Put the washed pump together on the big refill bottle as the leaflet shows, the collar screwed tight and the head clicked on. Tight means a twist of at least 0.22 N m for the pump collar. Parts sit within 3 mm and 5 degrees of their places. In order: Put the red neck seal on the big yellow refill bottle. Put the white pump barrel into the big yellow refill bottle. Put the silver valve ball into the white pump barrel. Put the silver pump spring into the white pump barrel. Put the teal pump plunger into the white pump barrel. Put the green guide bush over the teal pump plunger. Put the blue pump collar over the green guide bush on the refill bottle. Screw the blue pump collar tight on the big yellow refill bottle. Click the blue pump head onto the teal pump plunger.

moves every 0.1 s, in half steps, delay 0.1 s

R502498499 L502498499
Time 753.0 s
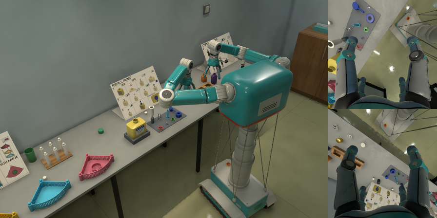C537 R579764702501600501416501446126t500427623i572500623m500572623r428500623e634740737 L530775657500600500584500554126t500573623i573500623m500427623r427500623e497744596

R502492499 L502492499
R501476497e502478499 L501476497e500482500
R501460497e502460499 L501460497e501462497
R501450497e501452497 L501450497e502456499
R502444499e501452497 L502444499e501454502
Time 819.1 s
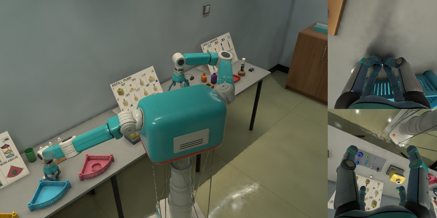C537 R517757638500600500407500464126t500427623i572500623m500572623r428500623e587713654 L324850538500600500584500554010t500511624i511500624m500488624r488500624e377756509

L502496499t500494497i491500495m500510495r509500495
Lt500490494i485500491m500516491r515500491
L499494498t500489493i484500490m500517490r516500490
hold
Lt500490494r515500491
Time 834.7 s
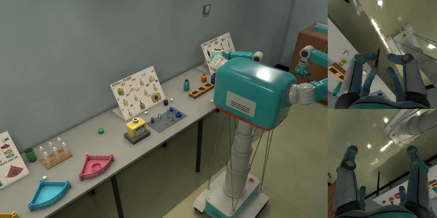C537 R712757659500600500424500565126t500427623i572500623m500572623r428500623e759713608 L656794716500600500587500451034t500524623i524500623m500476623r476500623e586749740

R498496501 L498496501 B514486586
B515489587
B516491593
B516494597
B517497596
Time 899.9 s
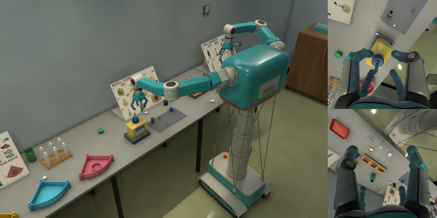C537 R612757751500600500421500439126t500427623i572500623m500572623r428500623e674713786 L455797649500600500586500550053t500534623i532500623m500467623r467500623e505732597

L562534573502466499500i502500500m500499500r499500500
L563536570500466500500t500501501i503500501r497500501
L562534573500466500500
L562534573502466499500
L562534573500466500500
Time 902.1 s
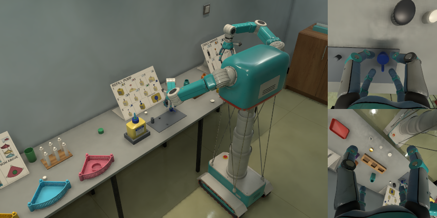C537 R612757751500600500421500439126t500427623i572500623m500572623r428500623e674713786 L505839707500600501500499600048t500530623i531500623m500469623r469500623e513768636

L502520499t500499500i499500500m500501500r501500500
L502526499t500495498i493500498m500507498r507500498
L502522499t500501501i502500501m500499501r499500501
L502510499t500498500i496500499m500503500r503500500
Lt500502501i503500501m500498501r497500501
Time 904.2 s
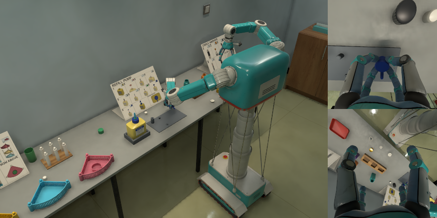C537 R612757752500600500421500439126t500427623i572500623m500572623r428500623e674713786 L502830703499600501501499600026t500518622i519500622m500479622r480500622e509763631

L449428437
L444438431499502498500
L441442425
L439448424
L439452424500502500500
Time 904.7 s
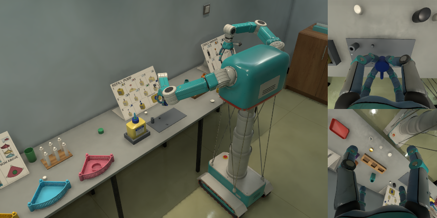C537 R612757751500600500421500439126t500427623i572500623m500572623r428500623e674713786 L485814684500600500502500600026t500518622i519500622m500479622r480500622e504750614

L436456423
L435458421
L435460421
L436460423500502500500
L436458423
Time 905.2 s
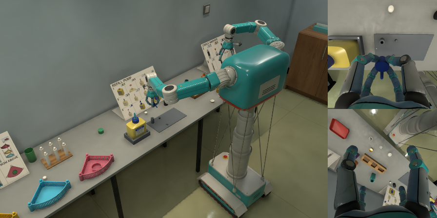C537 R612757751500600500421500439126t500427623i572500623m500572623r428500623e674713786 L469804665500600500503500600026t500518622i519500622m500479622r480500622e504739601

L435458421
L437458421
L438460422501502502500t500482490i472499483m500530481r530499481
L439462426
L447468434
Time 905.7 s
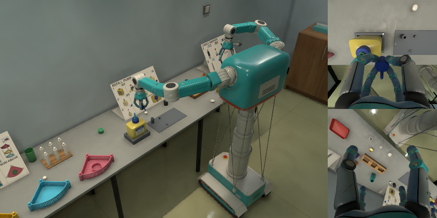C537 R612757751500600500421500439126t500427623i572500623m500572623r428500623e674713786 L450794644500600501504499600026t500518622i519500622m500479622r480500622e505731596

L463486455
L481504476
L493506488
Li472499483r530499481
Li472499483r530499481
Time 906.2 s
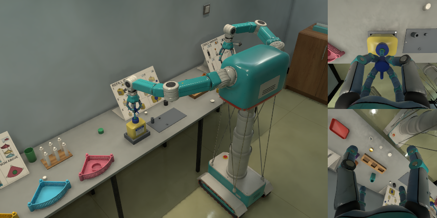C537 R612757751500600500421500439126t500427623i572500623m500572623r428500623e674713786 L443793635500600500504500600026t500518622i519500622m500479622r480500622e505732597

Li472499483r530499481
L500498500i472499483m499530480r530499481
L498502501500498500500i472499483m499530480r530499481
L499506503i472498483m499530480r530499481
L501508502500498500500i472498483m499530481r530498481
L500508500i472498483m499530481r530498481
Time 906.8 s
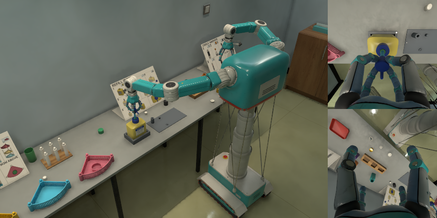C537 R612757751500600500421500439126t500427623i572500623m500572623r428500623e674713786 L443795636500600500503500600026t500518622i519500622m500479622r480500622e505733598

L501510497i472498483m499530481r530498481
L502512499i472498483m499530481r530498481
L500514500i472498483m499530481r530498481
L499516498i472498483m499530481r530498481
Li472498483m499530481r530498481
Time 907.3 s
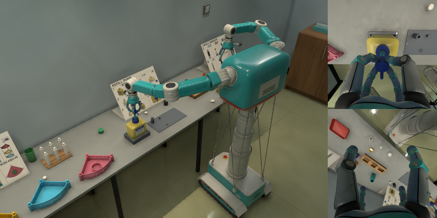C537 R612757751500600500421500439126t500427623i572500623m500572623r428500623e674713786 L443796636499600500503500600025t500518622i519500622m500479622r480500622e504734598

Li472498483m499530481r530498481
Li472498483m499530481r530498481
Li472498483m499530481r529498481
L502514499t500483491i472498483m499530481r529498481
L502516499i472498483m499530480r529498481
L501518497i472498483m499530481r529498482
Li472498483m499530481r529498482
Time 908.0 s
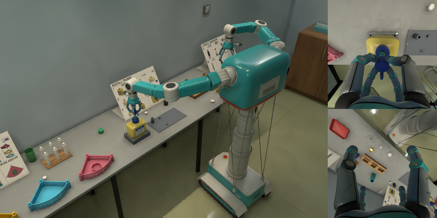C537 R612757751500600500421500439126t500427623i572500623m500572623r428500623e674713786 L443797636499600500503500600025t500518622i519500622m500479622r480500622e504734598

Li472498483m499530481r529498482
Li472498483m499530481r529498482
Li472498483m499530481r529498482
Li472498483m499530481r529498482
L501504497i472498483m499530481r529498482
L501498497t500487493i478498488m499524487r523498487
Lt500495498i492499497m500509497r509499497
Lt500501500i501500500m500499500r499500500
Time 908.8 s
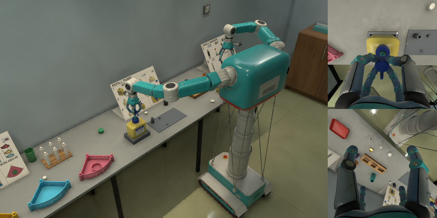C537 R612757751500600500421500439126t500427623i572500623m500572623r428500623e674713786 L443797636500600500503500600027t500519622i520500622m500478623r479500623e505734598

L502498499t500502500i502500500m500498500r498500500
Lt500503500i503500500m500498500r498500500
Lt500504500i503500500m500497500r497500500
Lt500509500i509500500m500491500r491500500
Lt500509500m500493500
Lt500506500i507500500
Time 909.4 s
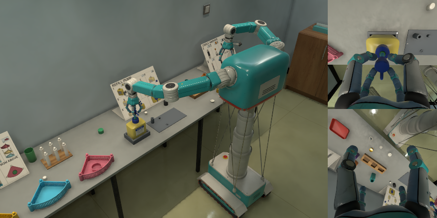C537 R612757751500600500421500439126t500427623i572500623m500572623r428500623e674713786 L443798636500600500503500600045t500529622i528500622m500470623r471500623e505734598

Lt500503501i504500501
L499492498
L501470497
L505444496t500502500i502500500m500498500r498500500
L518430486
